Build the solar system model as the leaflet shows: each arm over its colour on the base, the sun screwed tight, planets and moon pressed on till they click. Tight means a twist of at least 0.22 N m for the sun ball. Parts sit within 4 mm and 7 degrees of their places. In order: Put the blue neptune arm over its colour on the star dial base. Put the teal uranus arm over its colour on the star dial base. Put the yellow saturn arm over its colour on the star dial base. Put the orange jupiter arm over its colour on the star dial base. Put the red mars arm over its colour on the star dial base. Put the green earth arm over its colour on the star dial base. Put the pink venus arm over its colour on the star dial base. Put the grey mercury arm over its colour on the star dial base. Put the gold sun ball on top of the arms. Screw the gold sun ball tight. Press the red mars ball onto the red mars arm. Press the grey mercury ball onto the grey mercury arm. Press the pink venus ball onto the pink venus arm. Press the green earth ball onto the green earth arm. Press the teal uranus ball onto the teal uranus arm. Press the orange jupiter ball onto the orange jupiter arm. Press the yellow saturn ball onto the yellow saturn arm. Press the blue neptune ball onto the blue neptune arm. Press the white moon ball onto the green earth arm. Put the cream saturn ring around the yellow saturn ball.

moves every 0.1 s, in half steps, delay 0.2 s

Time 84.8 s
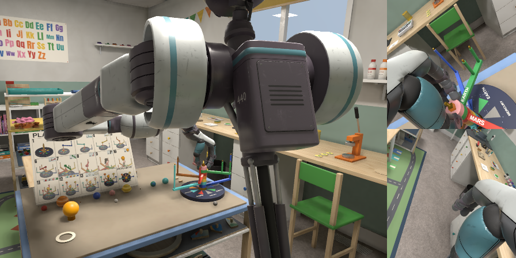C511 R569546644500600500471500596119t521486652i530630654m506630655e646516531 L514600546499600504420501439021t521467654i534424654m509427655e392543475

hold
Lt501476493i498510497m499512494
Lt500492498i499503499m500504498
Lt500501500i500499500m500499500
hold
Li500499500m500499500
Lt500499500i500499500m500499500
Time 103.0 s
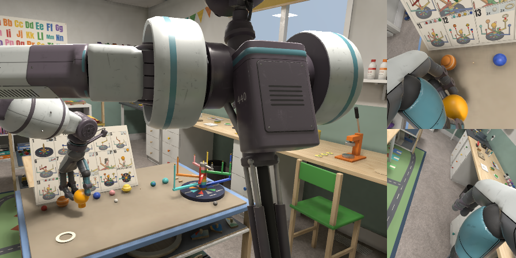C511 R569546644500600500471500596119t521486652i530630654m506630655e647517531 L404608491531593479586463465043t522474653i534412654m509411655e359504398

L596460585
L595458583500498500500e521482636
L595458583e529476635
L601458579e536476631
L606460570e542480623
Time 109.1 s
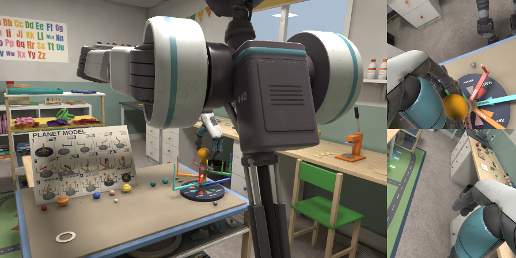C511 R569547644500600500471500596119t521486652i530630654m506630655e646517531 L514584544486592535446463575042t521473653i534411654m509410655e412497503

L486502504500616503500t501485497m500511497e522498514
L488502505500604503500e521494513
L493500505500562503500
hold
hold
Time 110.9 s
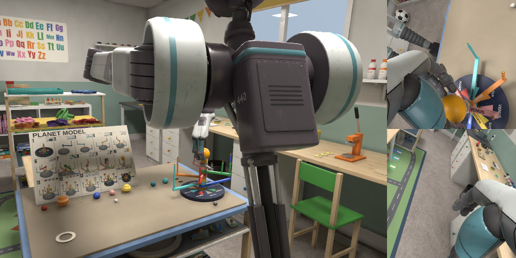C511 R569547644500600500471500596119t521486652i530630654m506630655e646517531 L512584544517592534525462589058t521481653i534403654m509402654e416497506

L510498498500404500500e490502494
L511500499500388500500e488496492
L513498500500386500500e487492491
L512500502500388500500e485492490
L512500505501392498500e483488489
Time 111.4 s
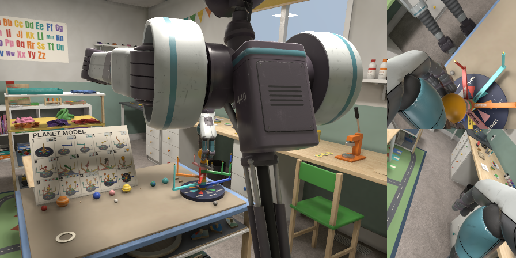C511 R569547644500600500471500596119t521486652i530630654m506630655e647517531 L513584544484592535447462576058t521481653i534403654m509403654e414497504

L509500508501396498500e483484489
L506500508501398498500e488480490
L505500510501400498500e491478492
L504498511501402498500e491476492
L502502510501404498500e494482495
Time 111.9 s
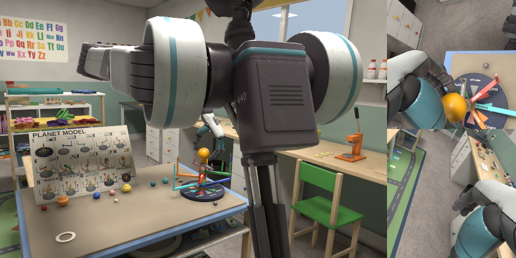C511 R569547644500600500471500596119t521486652i530630654m506630655e647516531 L514584545462592508408462503058t521481653i534403654m509403654e412492502

L501498511503404500500e498482496
L501500508503404500500e487540494
L497500510503402500500e482568493
L492504509502400501500e491550498
L491498511503398503500e503512503
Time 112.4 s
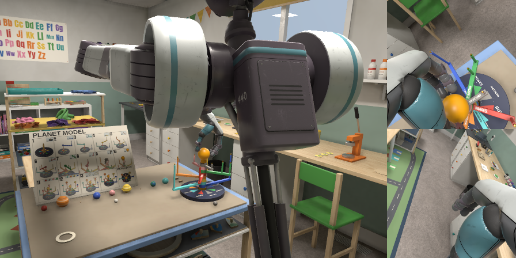C511 R570547644500600500471500596119t521486652i530630654m506630655e647517531 L515584546468592479433462436058t521481653i534403654m509403654e410496501

L492498506503398503500e506502505
L490500505503394503500e509504508
L489500504502390501500e513506509
L487500502500388503500e515508510
L488500498500390503500e521510513
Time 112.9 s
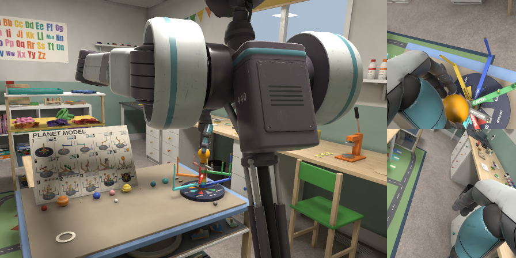C511 R569546644500600500471500596119t521486652i530630654m506630655e647517531 L513583547504592462523462410058t521481653i534403654m509403654e411499502

L491502495500392503500e518498513
L492500494500390503500e521496513
L491500492499400504500t500497500i500502500m500502500e515506510
L494500495499442504500t500495500i500505500m500504500
L497502497499480504500m500504500
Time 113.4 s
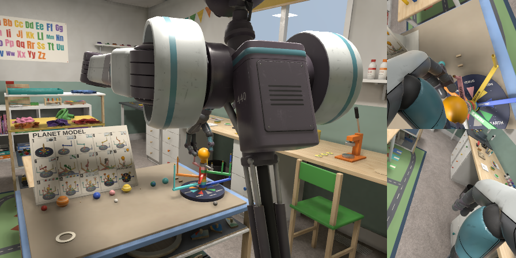C511 R569546644500600500471500596119t521486652i530630654m506630655e647516531 L512583547532592478584462461057t521481653i534403654m509403654e414500504

Lt500496500i500505500m500504500
Lt500501500i500505500m500504500
L500500500i500505500m500504500
Li500505500m500504500
Li500505500m500504500
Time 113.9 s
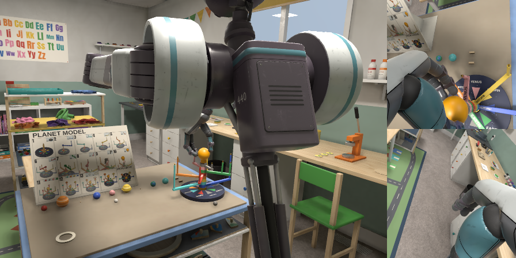C511 R569547644500600500471500596119t521486652i530630654m506630655e647517531 L512584546532593481587463469047t521479653i534412654m509411654e415501505

Li500505500m500504500
Lt501498500i499500500m500499500
Lt501491499i499502499m500502499
Lt501485498i499505498m500505498
L502500501500514500500t501483497i499508498m500508498
L505500504498556499500
L508502506498596499500t501484497i499509498m499508498e488482492
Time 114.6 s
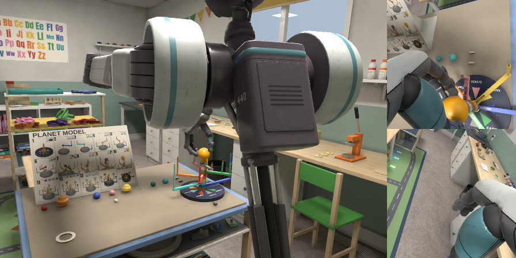C511 R569547644500600500471500596119t521486652i530630654m506630655e647517531 L512584546531593479586463465043t521476653i534414654m509412654e415501505

L510502506500614497500e487478491
L513502503500616497500e483482489
L511502499500616497500t499484497e482490487
L510502498500614497500e482494487
L508502494500610497500e483498489
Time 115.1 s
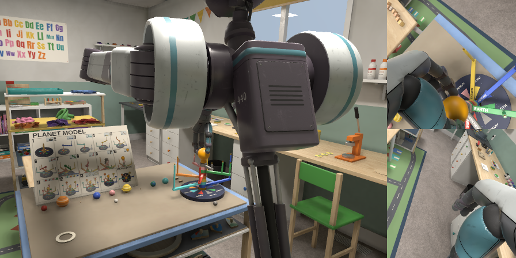C511 R570546645500600500471500596119t521486652i530630654m506630655e647516531 L514584547496592462511463408042t522476653i534414654m508413654e413496503

L506502492498608496500e483500489
L505502491497604497500e485502490
L502502491497602497500e494490495
L499502489498600499500e494488495
L496502489498598499500t497484497e497498497
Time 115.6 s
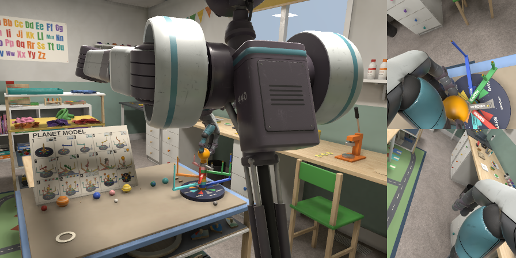C511 R569547644500600500471500596119t521486652i530630654m506630655e647517531 L515584546467592481431463438042t523476653i534414654m508413654e411495502

L495502490497596497500e494510498
L494502492496596499500e499516502
L492502494497598500500e503518503
L491502495497598500500e505518504
L488502495497600500500e506516505
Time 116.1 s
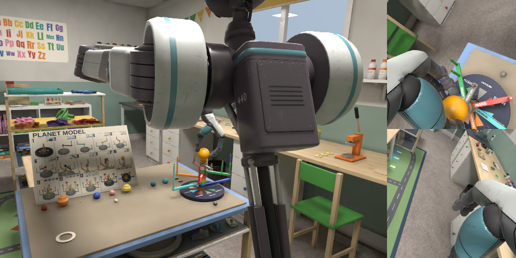C511 R569546644500600500471500596119t521486652i530630654m506630655e647517531 L515584544464593510407463506042t522476653i534414654m508413654e410496502

L490502497497602500500e515516510
L488502498499604502500e517512511
L489502501499606502500e518508513
L489502501499612502500e522506514
L488502505499616502500e522500514
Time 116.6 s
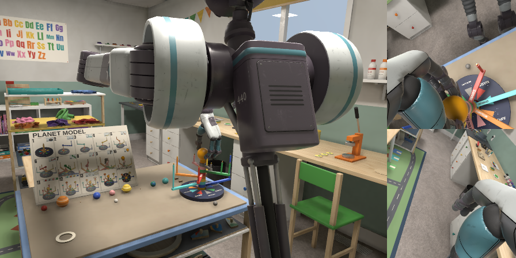C511 R569547644500600500471500596119t521486652i530630654m506630655e646517531 L513584543490593537457463582042t521476653i534414654m508412654e412500503

L489502507499616502500t498485498m501509498e522494514
L492502506500594503500e517494511
L498500506500550503500e512494508
hold
hold
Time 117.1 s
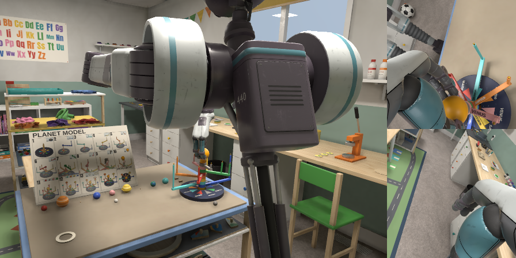C511 R569547644500600500471500596119t521486652i530630654m506630655e646517531 L512584544518593534524463590042t521475653i534414654m510412654e415500505

L503502503502500501500
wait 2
Lt499492499i499505500m500505499
Lt500499500i500501500m500501500
Lt500501500i500499500m500499500
hold
L503502503t500501500i500499500m500499500
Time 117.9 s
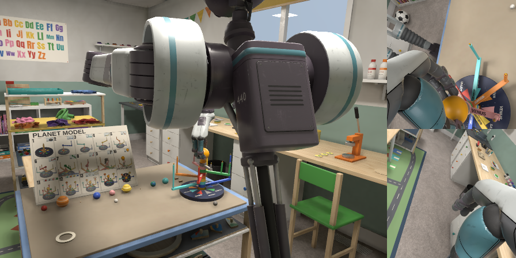C511 R569546644500600500471500596119t521486652i530630654m506630655e647517531 L512584544517593534526463589044t521477653i534413655m510411655e416499505

Lt500501500m500499500
Lt500505500i500496500m500496500
Lt500506500i499491500m500492500
Lt500504500i499490500
Lt500501500i499494500m499497500
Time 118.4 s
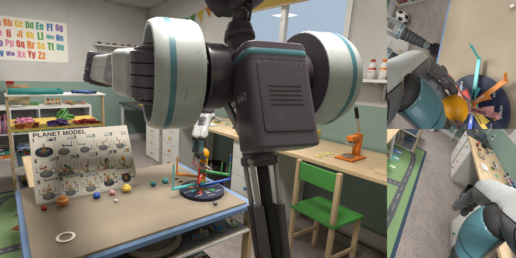C511 R569547644500600500471500596119t521486652i530630654m506630655e647517531 L512584544517593534526463589051t521479653i535409655m510408655e416499506

Lt500499500i500499500
Li500502500
L501500498500478500500
L507500498500434500500e491504495
L511500496500400500500
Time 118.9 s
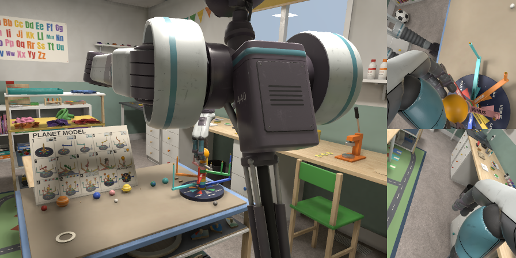C511 R569547644500600500471500596119t521486652i530630654m506630655e647517531 L512584544513592536515463592058t521481653i534403655m509403655e416500505

L513498498500386500500e485500490
L513500500500386500500e485496490
L512500505500390500500e485492490
L509502505501394498500e483492489
L508498509501396498500e483486489
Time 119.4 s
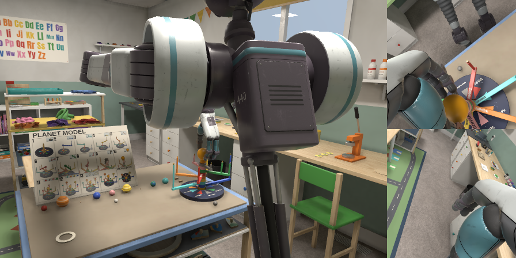C511 R569547644500600500471500596119t521486652i530630654m506630655e646517531 L514584544476592530431462562058t521481653i534403655m509403655e413499504

L506498508501398498500e485482490
L505500510501400498500e492482494
L504500511503402500500e492482494
L501500511503404500500e494482495
L499502510503404500500e491502495
